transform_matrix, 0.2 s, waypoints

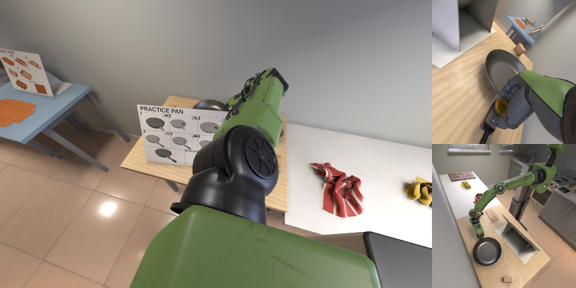R 139 -741 72, -5 -14 -99, 99 9 -7, 43, tips 15 18 124, 24 76 126, 6 75 125, -10 40 66. Base. Head -74 56. Camera 69 -69 698, 15 -54 -83, -96 -27 0
matrix: -0.093 0.994 -0.055 0.139 0.987 0.085 -0.136 -0.741 -0.130 -0.067 -0.989 0.072; gripper: 0.043; thumb: 0.015 0.018 0.124; index: 0.024 0.076 0.126; middle: 0.006 0.075 0.125; ring: -0.010 0.040 0.066
base: 0.000 0.000 0.000
head: -1.300 0.970

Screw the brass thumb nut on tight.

matrix: -0.090 0.994 -0.056 0.139 0.988 0.081 -0.134 -0.742 -0.128 -0.068 -0.989 0.071; gripper: 0.042; thumb: 0.015 0.020 0.124; index: 0.024 0.073 0.126; middle: 0.006 0.073 0.125
